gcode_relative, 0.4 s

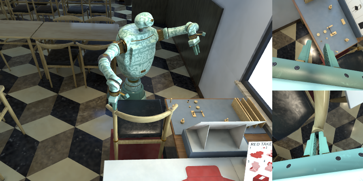R 536 -575 1079, 0 0 -100, 64 -77 0, 9. L 518 246 1225, 49 13 -86, 27 -96 1, 32. Base. Camera 1290 -1044 1976, -58 49 -65, 62 79 5

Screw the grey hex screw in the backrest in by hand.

T1 G91 G1 X0.0 Y0.0 Z0.0 A0.1 B0.1 C-0.1 S18.6
